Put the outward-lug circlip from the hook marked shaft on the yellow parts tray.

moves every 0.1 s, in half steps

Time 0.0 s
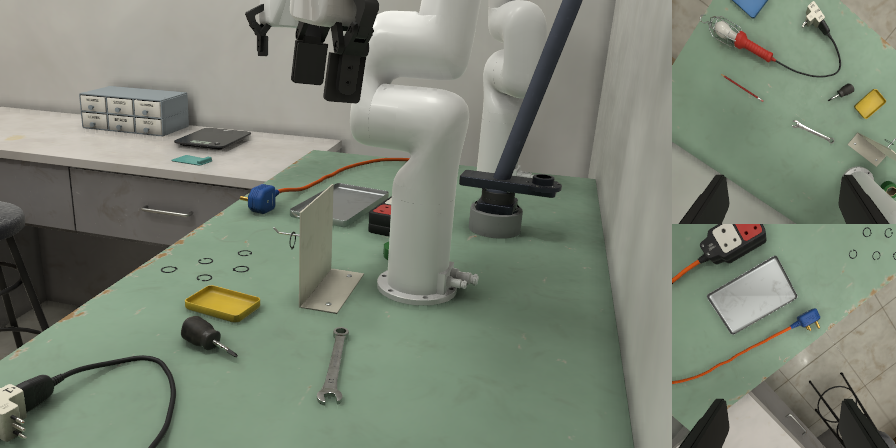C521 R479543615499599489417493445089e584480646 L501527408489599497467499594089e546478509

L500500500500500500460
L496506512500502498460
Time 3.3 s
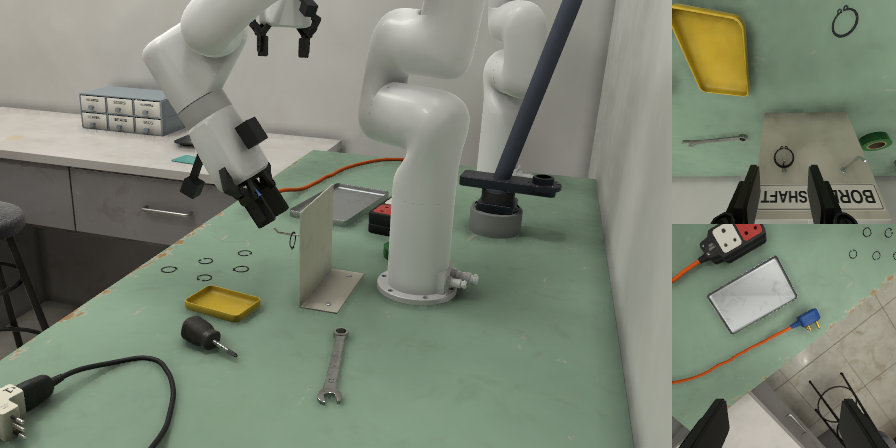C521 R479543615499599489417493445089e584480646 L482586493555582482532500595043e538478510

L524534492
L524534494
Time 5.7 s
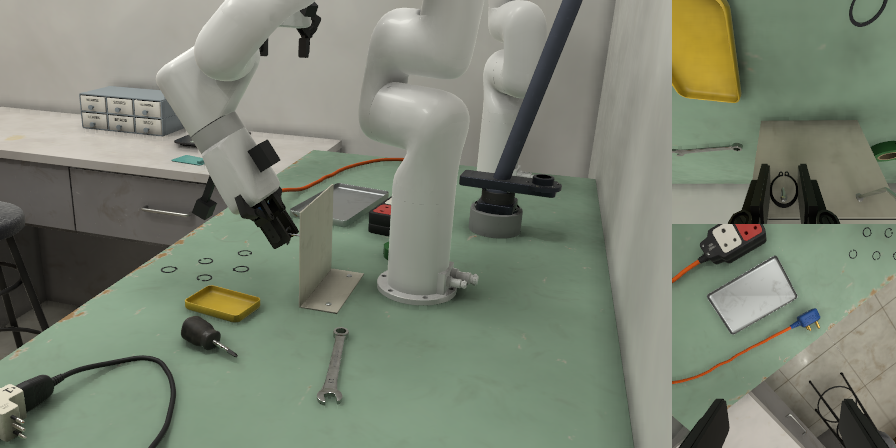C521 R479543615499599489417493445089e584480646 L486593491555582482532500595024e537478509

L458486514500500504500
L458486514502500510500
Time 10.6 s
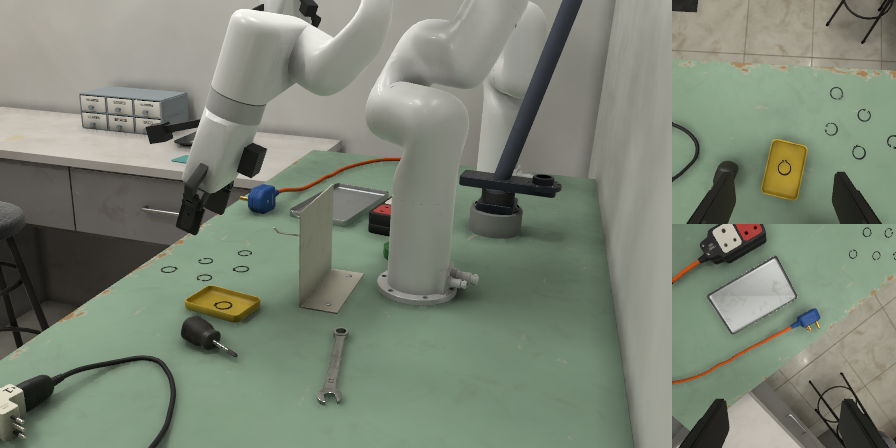C521 R479543615499599489417493445089e584480646 L459584480469595508525501597085e563484517

hold
L500500500
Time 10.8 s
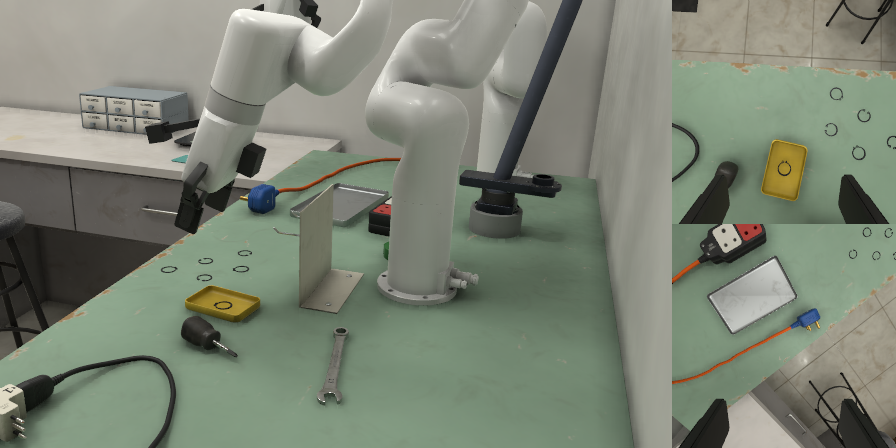C521 R479543615499599489417493445089e584480646 L458584480469595508525500597089e563483517

hold
hold
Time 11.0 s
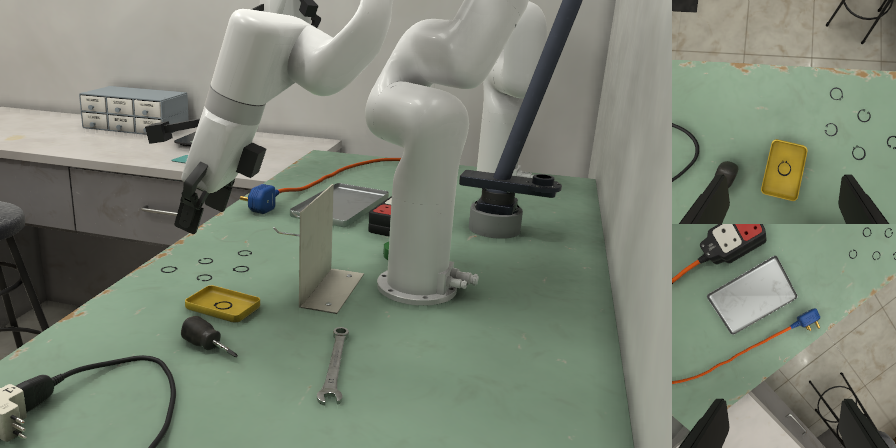C521 R479543615499599489417493445089e584480646 L458584480469595508525500597089e563483517

hold
hold
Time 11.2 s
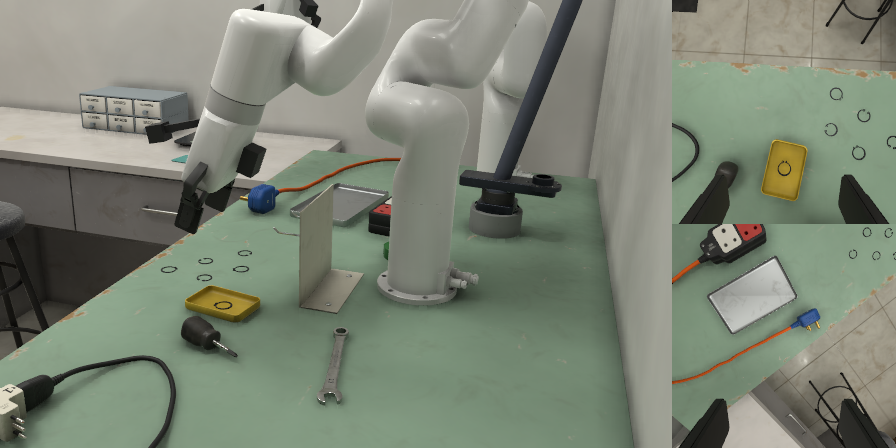C521 R479543615499599489417493445089e584480646 L458584480469595508525500597089e563483517

hold
hold
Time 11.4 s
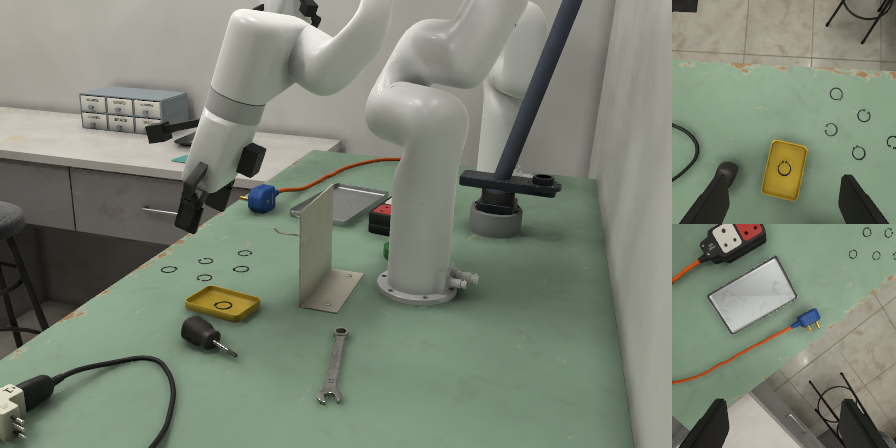C521 R479543615499599489417493445089e584480646 L458584480469595508525500597089e563483517

done
